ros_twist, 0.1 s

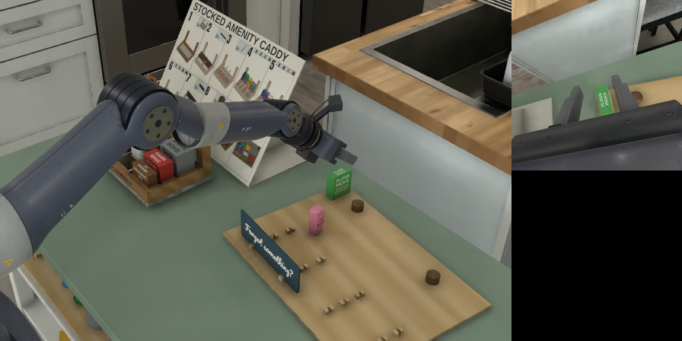R 879 57 115, 76 -3 -65, -4 -100 0, 46. Base. Camera -37 -793 963, 51 63 -59, 78 -63 0

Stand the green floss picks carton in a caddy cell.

twist: {linear: {x: 0.001, y: 0.000, z: -0.023}, angular: {x: 0.00, y: 0.00, z: 0.00}}
gripper: {position: 0.046}
cmd_vel: {linear: {x: 0.000, y: 0.000}, angular: {z: 0.00}}
